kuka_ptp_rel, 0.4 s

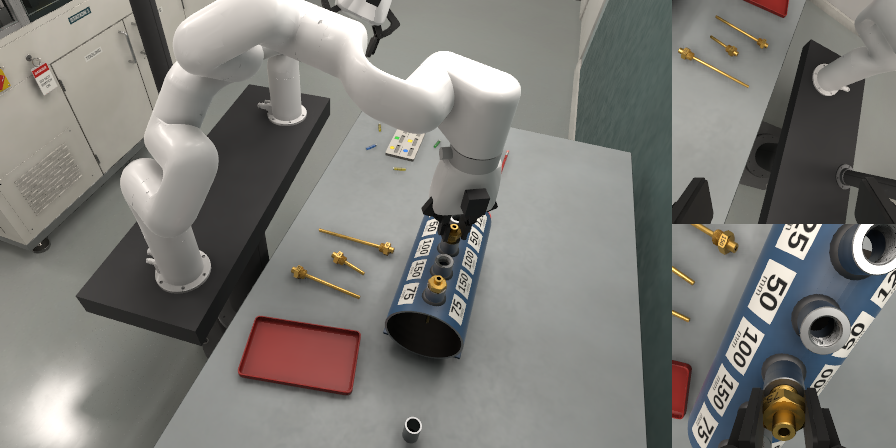R joints -124 -37 109 83 34 84 -128, 627 -266 215, 0 0 -100, 92 40 0, 26. L joints 34 -19 -6 111 35 83 -42, 346 24 372, -21 -56 -80, -88 -24 41, 89. Camera 594 -856 818, -20 65 -73, 95 30 0

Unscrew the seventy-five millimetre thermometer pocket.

R: PTP_REL {A1 -1.43, A2 2.11, A3 3.28, A4 0.20, A5 -2.66, A6 -1.12, A7 -18.19}
R: GRIP(0.3)
